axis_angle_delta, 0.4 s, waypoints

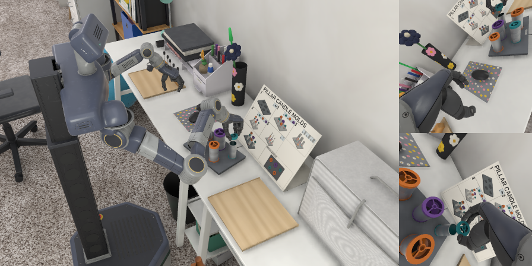R 592 -105 147, 11 -22 -97, 89 46 0, 31, tips 15 23 124, 24 69 125, 6 69 125, -10 42 56, -22 42 51. L 441 330 162, 0 -1 -100, -91 42 0, 55, tips 15 -12 125, 24 -82 125, 6 -81 125, -10 -40 66, -22 -39 59. Base. Camera -19 -1336 1323, 26 72 -65, 94 -35 -1

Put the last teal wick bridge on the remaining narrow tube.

right position: -0.1 0.0 -1.3; rotation: 0.61 0.13 -0.78 0.7; gripper: 1.7; thumb: 0.1 1.7 -0.4; index: -0.1 -0.8 -0.2; middle: 0.0 -0.7 -0.3; ring: 0.0 -0.1 0.1; little: 0.0 0.0 0.0
left position: 0.1 0.0 0.0; gripper: 5.5; thumb: 0.0 0.0 0.0; index: 0.0 -0.1 0.0; middle: 0.0 0.0 0.0; ring: 0.0 0.0 0.0; little: 0.1 -0.1 0.0
base: 0.0 0.0 0.0
